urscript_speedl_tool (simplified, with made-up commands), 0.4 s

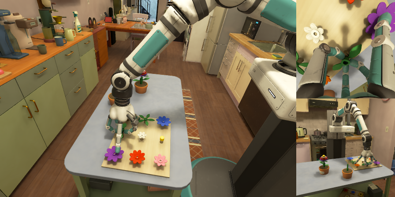R -82 516 484, -3 100 -8, -95 0 32, 18, tips 0 -17 133, 107 -35 135, 10 13 133, -10 14 133, -107 -35 135. Base. Camera 546, 4 57 82, 100 -6 0

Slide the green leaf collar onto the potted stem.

speedl(in_tool([-0.089, 0.068, -0.131, 0.00, -0.05, 0.52]), a=5)
rq_move(228)
set_thumb([0.000, 0.000, 0.000])
set_index([0.000, 0.000, 0.000])
set_middle([0.000, 0.000, 0.000])
set_ring([0.000, 0.000, 0.000])
set_little([0.000, 0.000, 0.000])
set_base([0.000, 0.000, 0.000])
